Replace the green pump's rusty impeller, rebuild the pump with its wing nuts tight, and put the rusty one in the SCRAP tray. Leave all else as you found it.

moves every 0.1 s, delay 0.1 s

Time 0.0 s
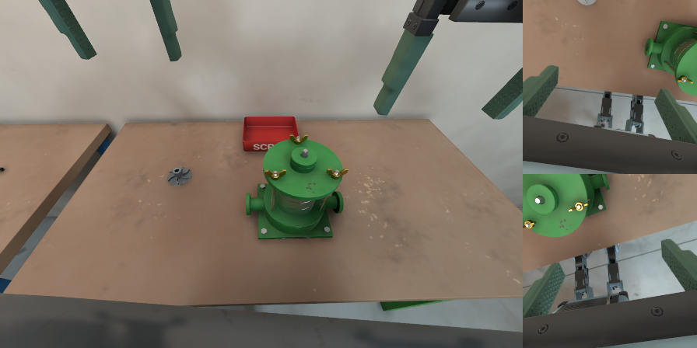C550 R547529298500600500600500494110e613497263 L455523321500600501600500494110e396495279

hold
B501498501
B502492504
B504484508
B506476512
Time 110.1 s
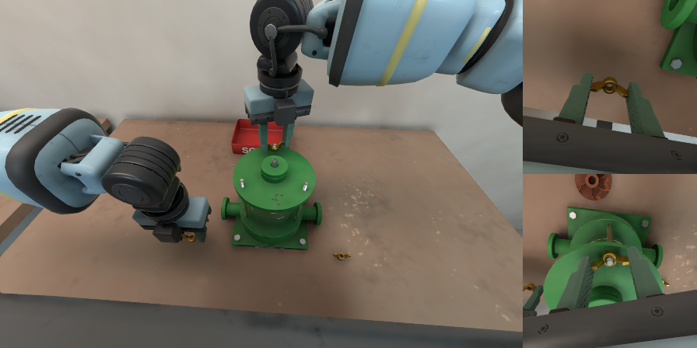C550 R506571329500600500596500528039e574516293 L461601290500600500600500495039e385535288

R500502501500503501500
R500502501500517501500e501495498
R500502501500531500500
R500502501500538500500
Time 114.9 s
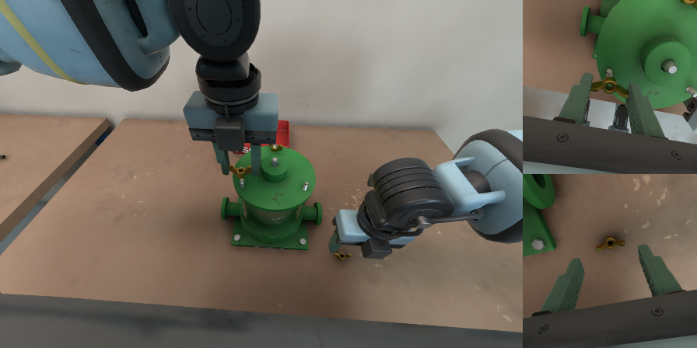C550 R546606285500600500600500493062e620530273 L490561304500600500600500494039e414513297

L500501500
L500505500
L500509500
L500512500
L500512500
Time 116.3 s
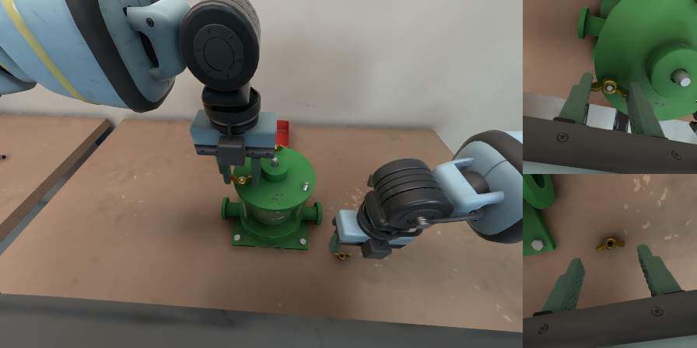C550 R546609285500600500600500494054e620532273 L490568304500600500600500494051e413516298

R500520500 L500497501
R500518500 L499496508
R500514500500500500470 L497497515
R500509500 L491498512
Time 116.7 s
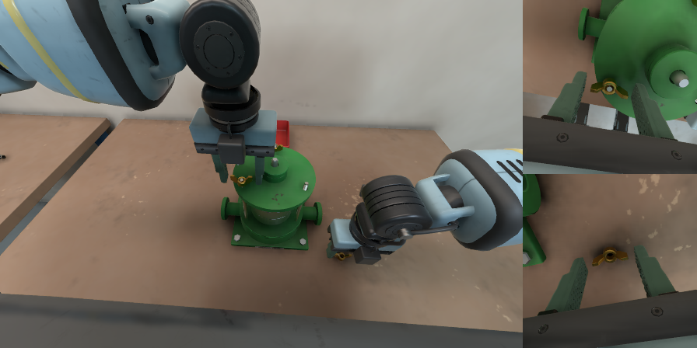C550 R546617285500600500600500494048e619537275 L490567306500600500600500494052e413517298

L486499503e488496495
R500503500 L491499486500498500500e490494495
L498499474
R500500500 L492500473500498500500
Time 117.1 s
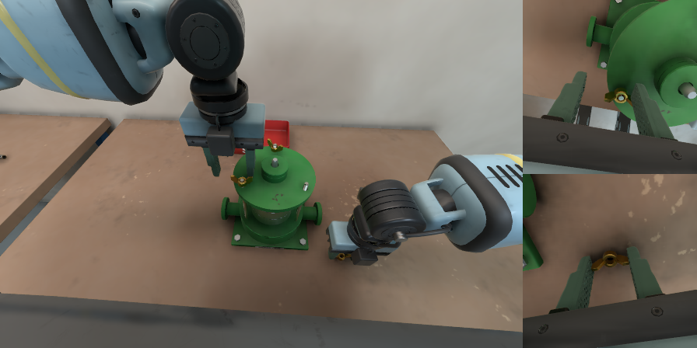C550 R546618286500600500600500494039e619537275 L486567306500600500600500495052e410516297

R500494500 L481500482500497500500
R500485500 L477500501
R500477500 L480500517499498500500
R500471500e503481495 L493500528500497501500
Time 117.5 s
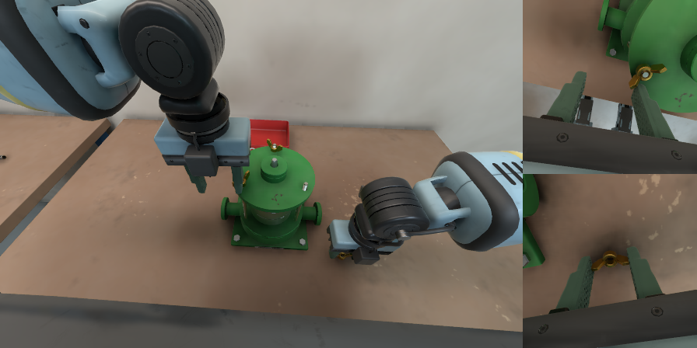C550 R546615286500600500600500494039e619536274 L480567299500600500600500498053e403516294

R500469500 L507501529500497501500
R500476501 L519501517500497500500
R500485500 L524500499500497500500e522492506
R501493499 L519500481501497500500e515492503
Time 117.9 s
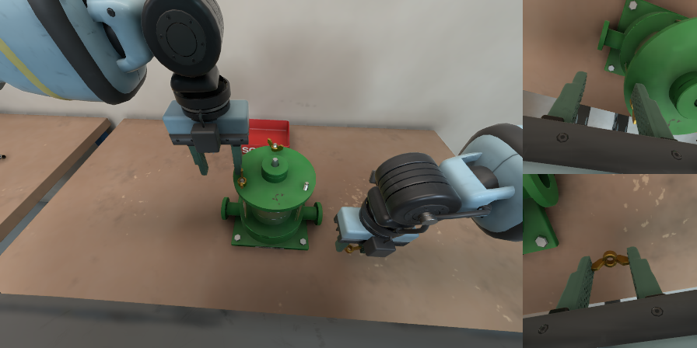C550 R546603285500600500600500494039e620528272 L483567309500600499600500502051e408516296

L509500470501497500500e505492499
R500500499 L493501471500498500500
L481500481500498500500
L476500500499497500500
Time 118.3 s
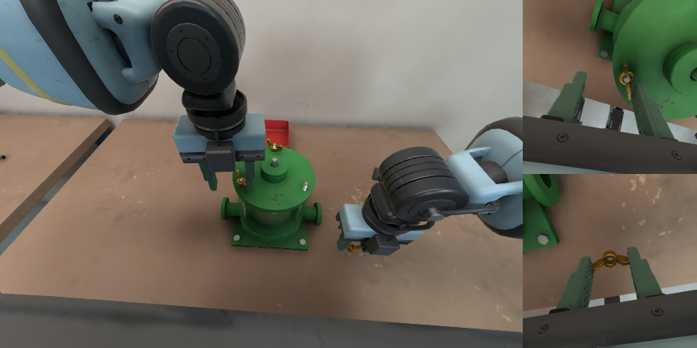C550 R546601285500600500600500494039e620528272 L484567299500600501600500506053e405514295

L479500517499497500500
L492501528500497500500
L506501529
L519501516500498501500
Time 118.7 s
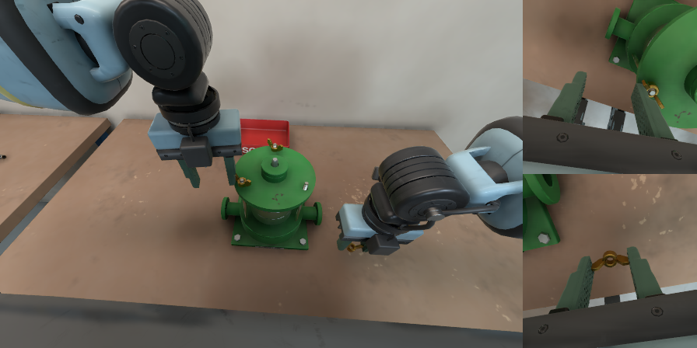C550 R546601285500600500600500494039e621528272 L478567304500600500600500510052e402516294

L524500499500497500500
L520500481500497500500
R500500500 L509500471500497500500e506491499
L494500471500498500500
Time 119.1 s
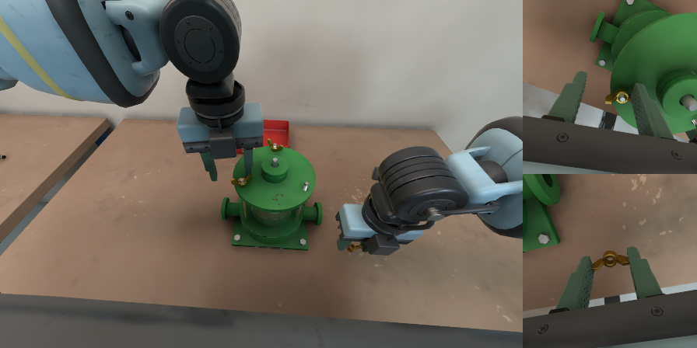C550 R546601285500600500600500494039e620528271 L486567305499600500599501514052e409516297

L481500481500498499500
L477500500500497499500
L479500517499497500500
L491501527499497501500
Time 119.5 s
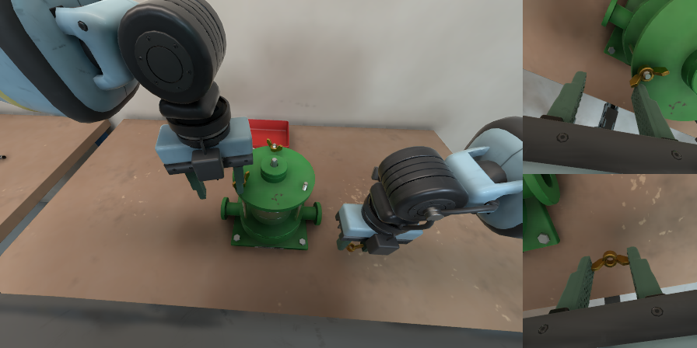C550 R546601285500600500600500494039e620528272 L481568298501600501598499517053e403515294

L505501529500497501500
L518501516
L524500499500498500500
L520500481501497500500e516491503
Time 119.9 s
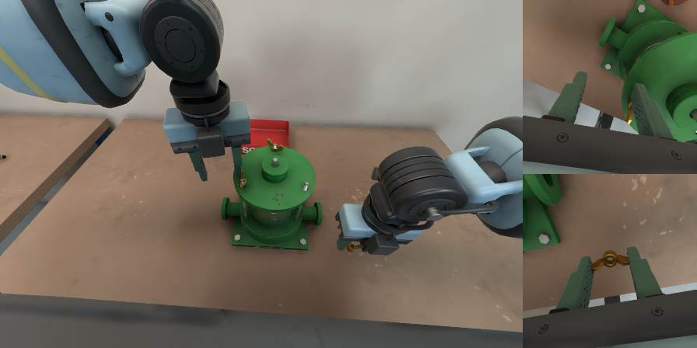C550 R546601285500600500600500494039e620528272 L481568307500600499598500521051e405516295

L511500470501497500500
L496500471500498500500
L482500481499498499500
L476500500499497499500
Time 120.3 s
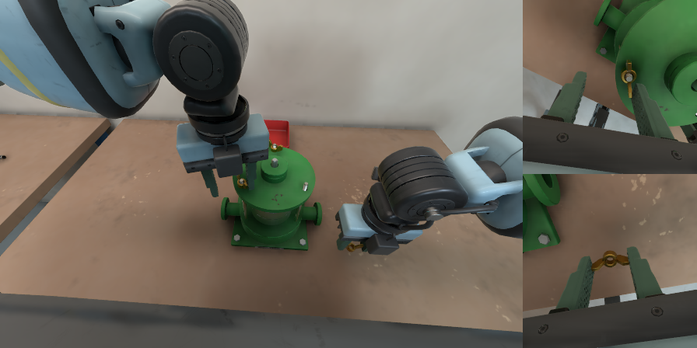C550 R546602285500600500600500494039e620528272 L485568298499600501597501525052e408513296

L477500516499497500500
L490500527500497501500
L505501528500497501500
L518501515500498500500
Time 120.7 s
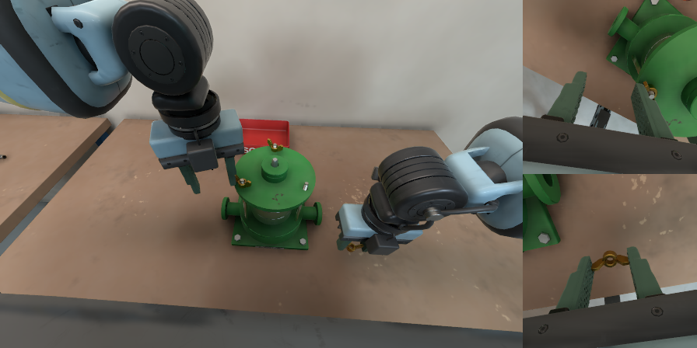C550 R546601285500600500600500494039e620528272 L479568304500600500596500529052e403516295

L523500500501498500500
L517500496501498500500
hold
L503500499e501496499
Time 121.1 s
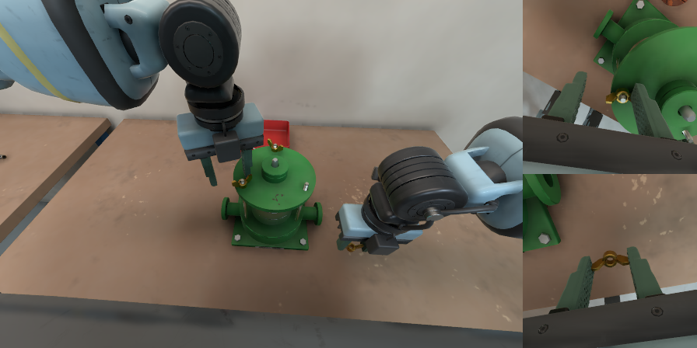C550 R546602285500600500600500494039e620528272 L485568306499600500595501532051e409515297

hold
hold
L506501501500496500500
L512502503500491500500
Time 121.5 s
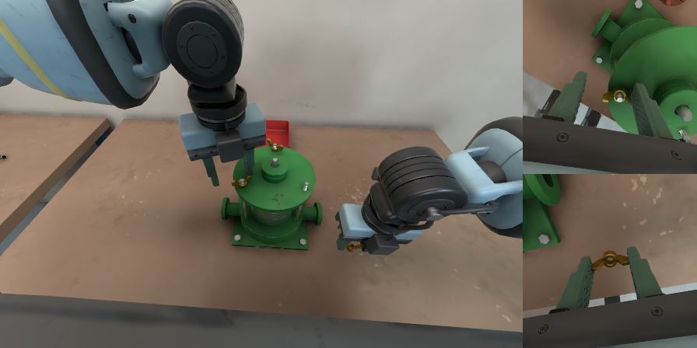C550 R546601285500600500600500494039e620528272 L485568306499600500595500532052e409514296

L512504498500489500500
L508504492500490499472
L503503492500494499500
hold
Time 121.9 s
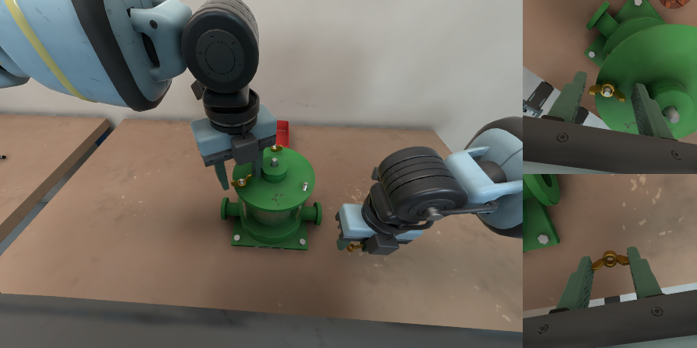C550 R546602285500600500600500494039e620528272 L490569305500600500589500545050e413514297

hold
L501500499
hold
L501501499500504500500
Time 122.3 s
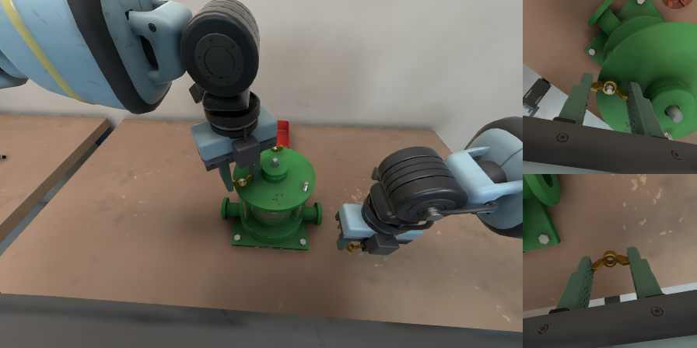C550 R546601285500600500600500494039e620528272 L490570304500600500588500547039e413514297

L501501499500522500500
L501501499500542500500
L501501499499552500500e499509503
L500501499499552500500
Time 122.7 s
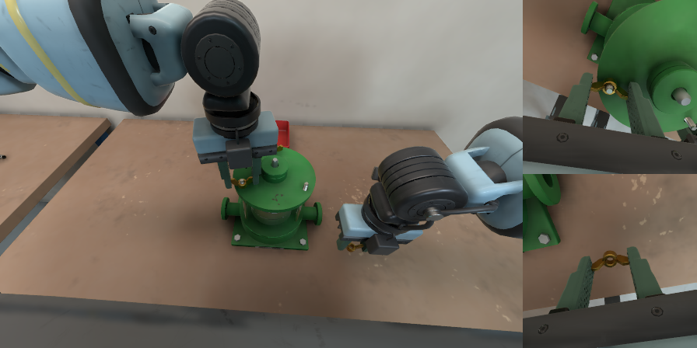C550 R546602285500600500600500494039e620528272 L490570304500600500600500509039e413516298

L500501499500542500500
L500501499500528500500
L500501499500515500500
hold
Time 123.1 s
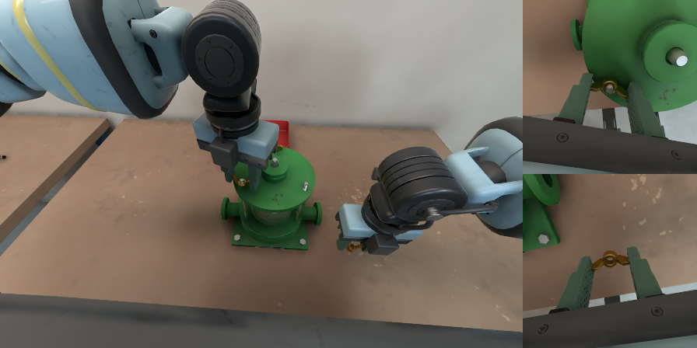C550 R546602285500600500600500494039e620528272 L490570304500600500591500458039e413519299

hold
L500500500499501500513
hold
L500499500
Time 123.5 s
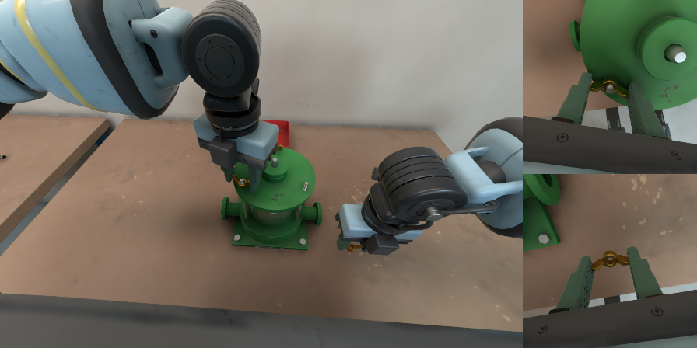C550 R546602285500600500600500494039e620528272 L490570304500600500590500456049e413520299

L500498500
L500492500
L500485500
L500481500499497501500
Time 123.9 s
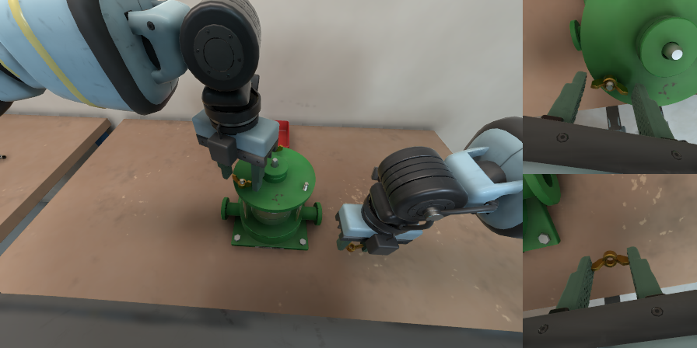C550 R546602285500600500600500494039e620528272 L490566304500600500589500455052e413518299

L499481501498494501496
L498486503496490502500
L497493506494487503500e504494499
L497498509493485503500
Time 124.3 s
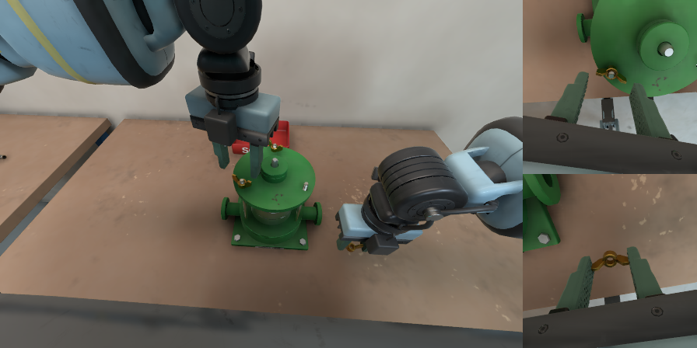C550 R546602285500600500600500494039e620528272 L489560305498600495594500466048e414516298

R500499500 L496500511492483502500
R498494501 L496502512492482501500
R496486503 L496504513491482501500
R494474507 L496505514491483501500
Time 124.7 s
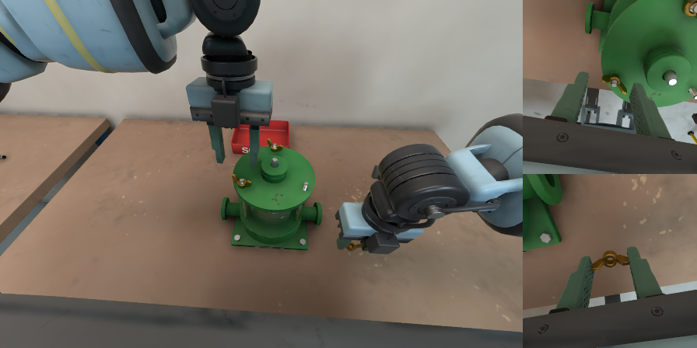C550 R546600286500600500600500494039e620527272 L488561309498598483600500490048e415516299

R492463510 L496505514492483500500
R490455514e490475501 L496506514492483499500
R489452516e488474502 L497507515492483499500e498507500
R487452518e484476504 L497508516492483499500
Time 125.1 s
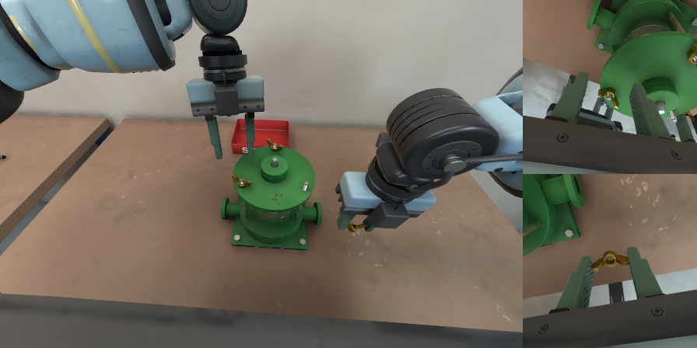C550 R542583291500600500600500494039e617519272 L486563315505595470599500516048e414520300

R483455519e480477507 L498508516492482498500
R477462519e474479511 L498510516492482497500
R471470518 L498510516493483496500
R466482515 L498510516493483496500
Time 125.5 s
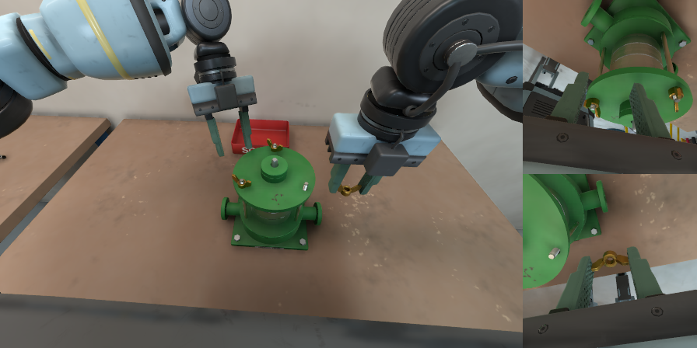C550 R533565299500600499600500494039e609509275 L485567323517591461591500541048e413524300

R465493511 L499511517493483496500
R472501506 L499512517493483495500
R481504503 L500513517493482494500
R491503501 L500514517494482494500
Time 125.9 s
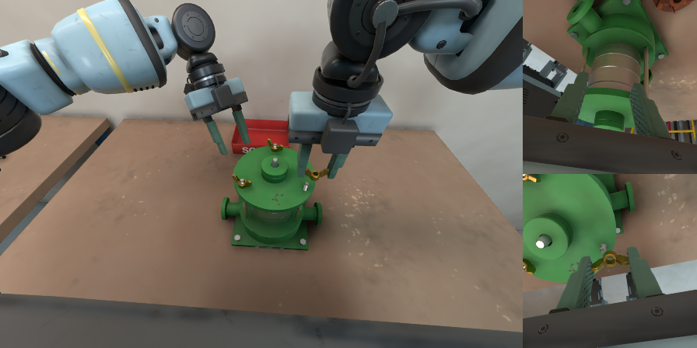C550 R520562303500600499600500494039e595506282 L485572331536583458575500566048e409532300

L500515517495483494500
L500516517495483494500
L500518517495482493500e490514498
L501520517495483493500
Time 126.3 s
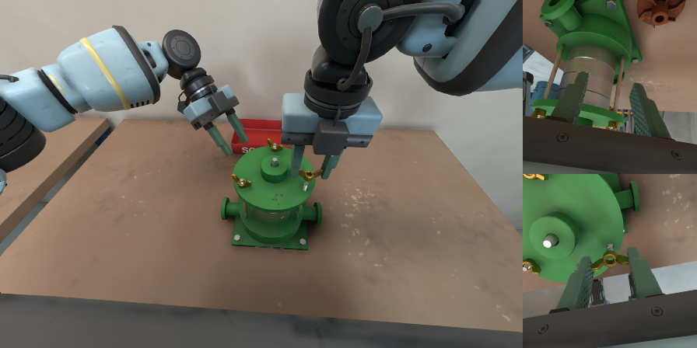C550 R519563303499600500600501494039e594507283 L485578337552577463558500581048e406537300

L501521516496483493500
L502524516497482492500
L503527515497482492500
L504531513497483492500
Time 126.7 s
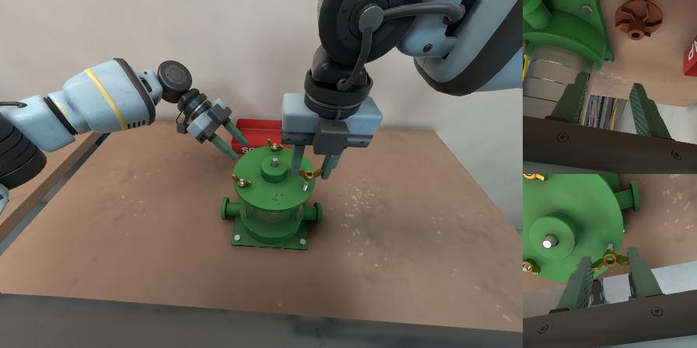C550 R519563303499600500600501494039e594507283 L485588345569568474535500594048e401545298

L506531510498485493500
L505526506499489495500
L503518503500494497500e497509497
L501509501
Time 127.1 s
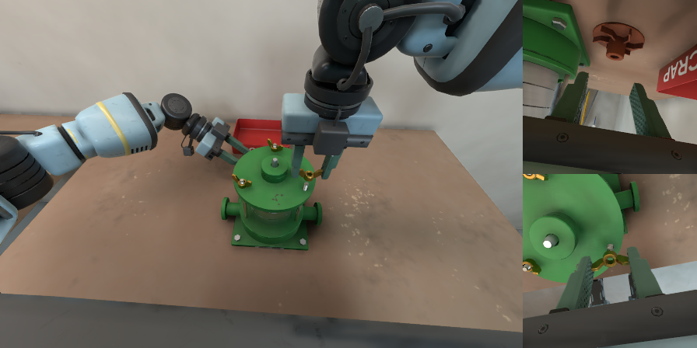C550 R519563303500600500600500494039e594507283 L488601348579560487516501599048e398555295

hold
hold
hold
R500505499e499497499
R500509499e499499500
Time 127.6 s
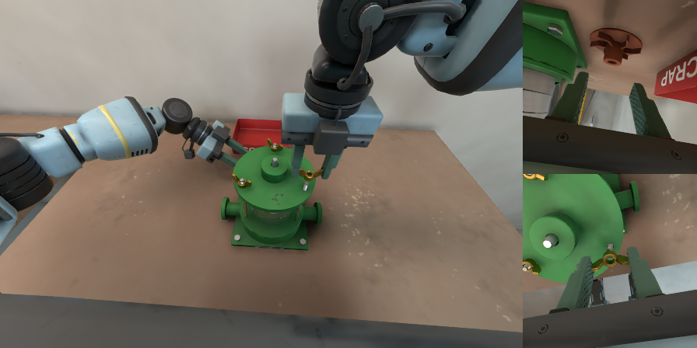C550 R519563303499600500600501494039e594506283 L488601348579560487516500599048e398555295

R500511500e500504502
R500513500
R500512500
R500510500
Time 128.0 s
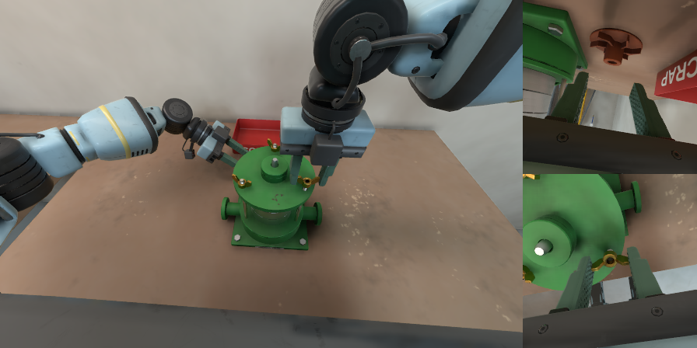C550 R519568302500600500600500494039e594508283 L488601348579560487516500599048e398555295

R500506500
hold
hold
R500503500500500499513 L504505500500499500492
R500502500 L509510499
